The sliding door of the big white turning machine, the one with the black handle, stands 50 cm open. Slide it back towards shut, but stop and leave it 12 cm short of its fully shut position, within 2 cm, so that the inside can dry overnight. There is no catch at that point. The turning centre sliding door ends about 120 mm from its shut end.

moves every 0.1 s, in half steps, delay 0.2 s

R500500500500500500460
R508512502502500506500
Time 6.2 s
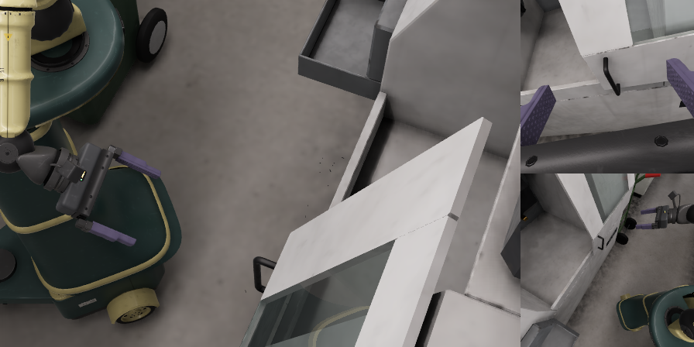C562 R451804399585549478471508405110e407733477

R520532505503502514500
R535558510503504522500
R549580513504506526500
R557590513504506528500
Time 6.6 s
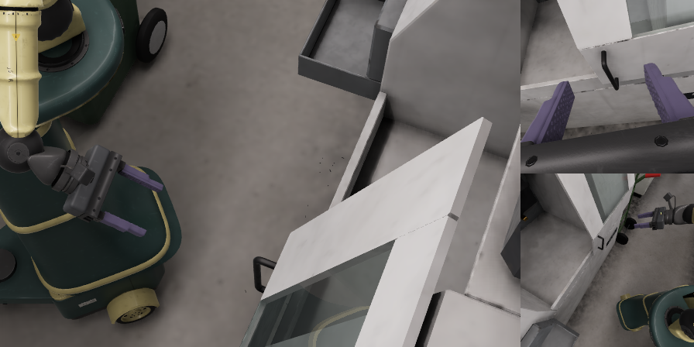C562 R454809400581555478469508405070e409733477

R559592513504504530500
R559590511506504530500
R560588509504506530500
R562588506504506526500
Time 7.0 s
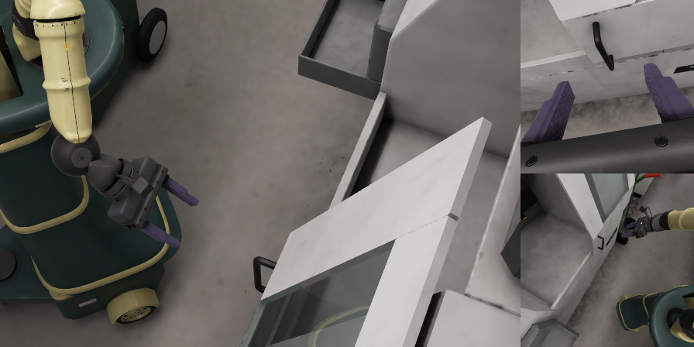C562 R467829403566571478465504407070e419736476

R566584504503504520500
R564576500501502512500
R558562495
R547544493
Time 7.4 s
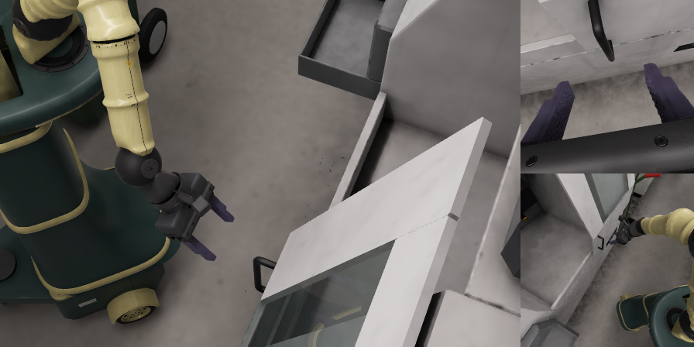C562 R481848404552583478461500408070e435745472

R535530490
R520518493
hold
R500498500
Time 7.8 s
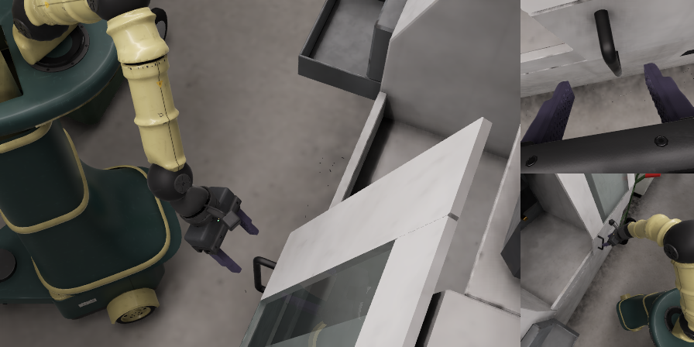C562 R491857402551583478461500408070e444753468

hold
hold
hold
R509518490
R517536483
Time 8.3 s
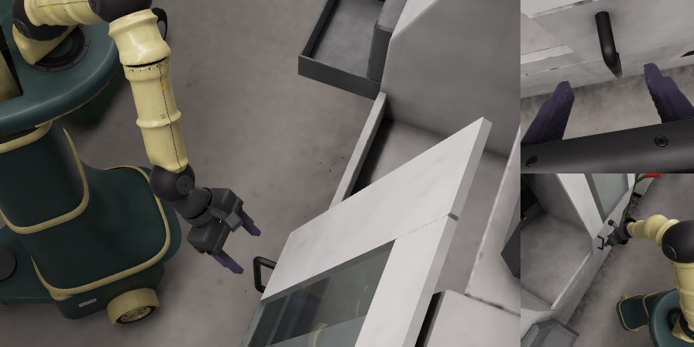C562 R491857402551583478461500408070e444754468

R527550480
R531554480
R525544485
R517530491
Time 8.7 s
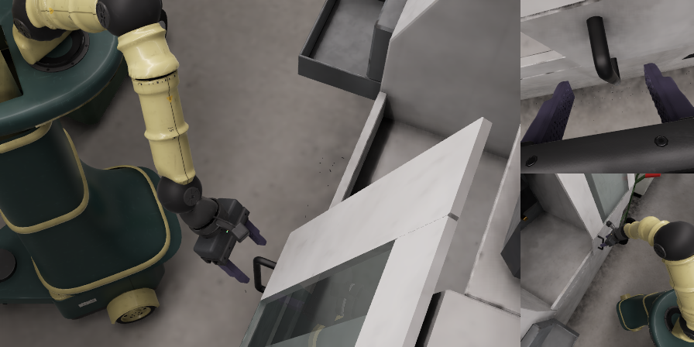C562 R495864399551583478461500408070e448760464

R508514496
hold
hold
hold
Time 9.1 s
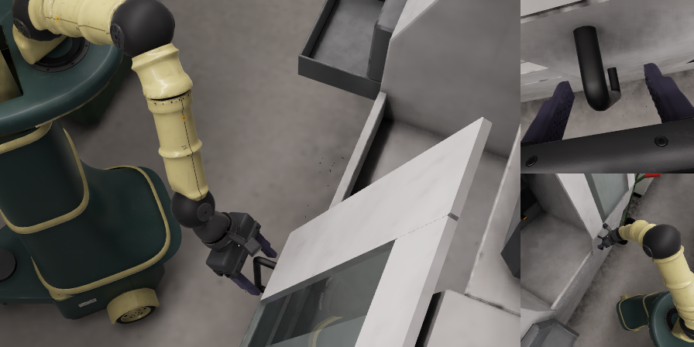C562 R499871396551583478461500408070e452766460

hold
R500500500500500500460
R500500500500500500460
R500500500500500500460
R500500500500500500460
R500498500500500500470
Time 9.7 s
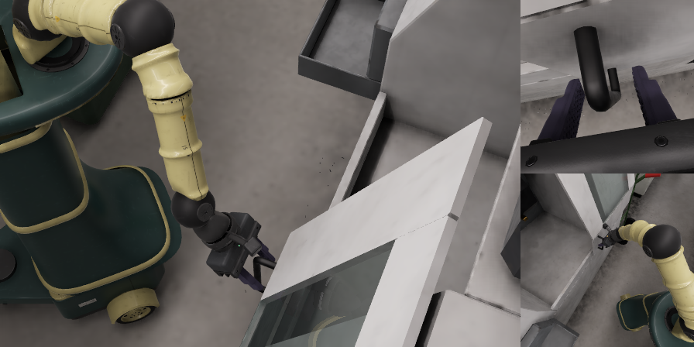C562 R499871396551583478461500408038e452766460

hold
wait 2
R500498502
R503498510e496494502
R509498525e498490508
